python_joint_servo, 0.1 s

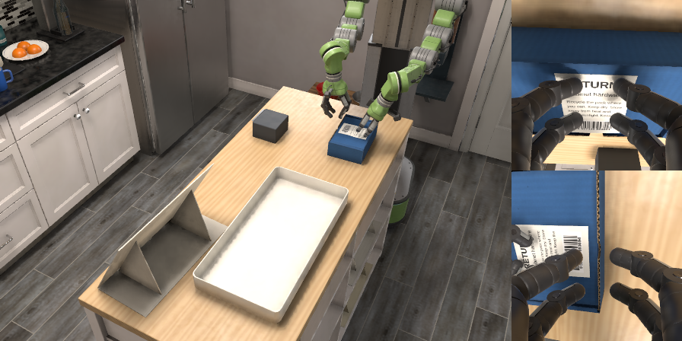R joints -1 25 59 27 135 142 -135, 627 -144 1016, 2 17 -98, -10 -98 -17, 23, tips 18 -20 147, 18 20 147, -18 20 146, -18 -20 147. L joints -13 39 30 37 157 127 -32, 637 -28 970, -4 -37 -93, 100 -10 0, 26, tips 19 21 147, 18 -21 147, -18 -21 147, -18 21 147. Torso joints 731. Base. Camera 2332 128 2133, -72 -26 -64, -34 94 -1
right.servo_j([-0.020, 0.441, 1.032, 0.480, 2.357, 2.479, -2.356])
right.gripper.move(0.023)
right.move_thumb(0.018, -0.020, 0.147)
right.move_index(0.018, 0.020, 0.147)
right.move_middle(-0.018, 0.020, 0.146)
right.move_ring(-0.018, -0.020, 0.147)
left.servo_j([-0.228, 0.675, 0.518, 0.649, 2.747, 2.213, -0.562])
left.gripper.move(0.026)
left.move_thumb(0.019, 0.021, 0.147)
left.move_index(0.018, -0.021, 0.147)
left.move_middle(-0.018, -0.021, 0.147)
left.move_ring(-0.018, 0.021, 0.147)
torso.move(0.731)
base.move(0.000, 0.000, 0.000)

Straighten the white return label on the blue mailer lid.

right.servo_j([-0.028, 0.441, 1.030, 0.483, 2.350, 2.480, -2.337])
right.gripper.move(0.022)
right.move_thumb(0.018, -0.017, 0.147)
right.move_index(0.018, 0.017, 0.147)
right.move_middle(-0.018, 0.018, 0.146)
right.move_ring(-0.018, -0.017, 0.147)
left.servo_j([-0.222, 0.669, 0.557, 0.648, 2.717, 2.270, -0.587])
left.gripper.move(0.032)
left.move_thumb(0.020, 0.024, 0.147)
left.move_index(0.018, -0.028, 0.148)
left.move_middle(-0.018, -0.024, 0.147)
left.move_ring(-0.018, 0.024, 0.147)
